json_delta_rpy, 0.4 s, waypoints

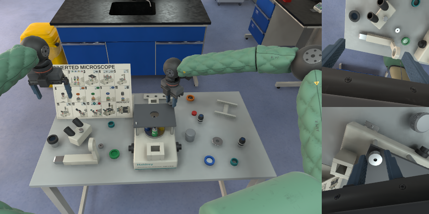R 781 96 174, 0 0 -100, -80 -61 0, 34. L 670 584 339, 0 0 -100, 0 -100 0, 110. Camera -24 206 950, 71 -5 -71, -6 -100 2

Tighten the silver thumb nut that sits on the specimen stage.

{"right": {"position": {"x": -0.3, "y": 0.7, "z": 0.3}, "rotation": {"roll": 0.0, "pitch": 0.2, "yaw": 49.8}}, "left": {"position": {"x": -0.3, "y": 0.9, "z": -0.2}, "rotation": {"roll": 0.0, "pitch": -0.1, "yaw": 0.0}}}
